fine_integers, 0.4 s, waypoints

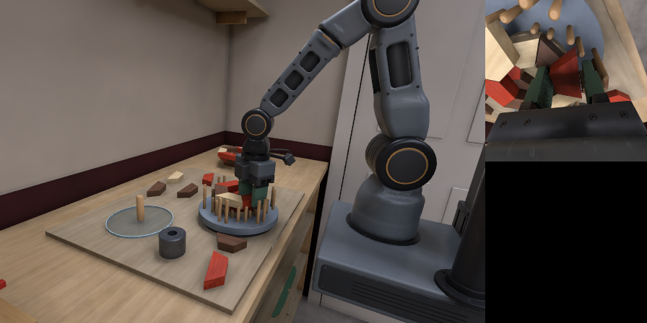R 366 67 92, 0 1 -100, -86 51 0, 43. Base. Camera 149 664 373, 37 -88 -29, -91 -40 7
36568,6681,9194,-15579,27234,107,4278,0,0,0

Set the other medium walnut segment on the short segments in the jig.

36603,6983,12091,-15256,27500,-45,4277,-3,0,-5
